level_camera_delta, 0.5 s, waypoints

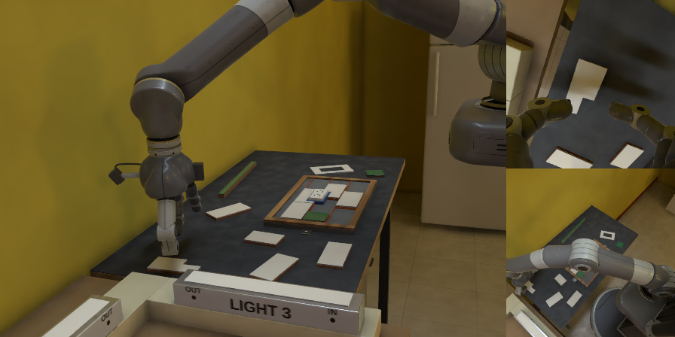R -166 410 914, 0 100 6, -1 -6 100, 45, tips 0 -35 158, 30 125 156, 0 33 160, -30 125 157. Base. Camera 462, -1 29 96, 100 5 0

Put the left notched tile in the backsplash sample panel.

R494514492501535500501t500500500i500500500m500500500 B501500500
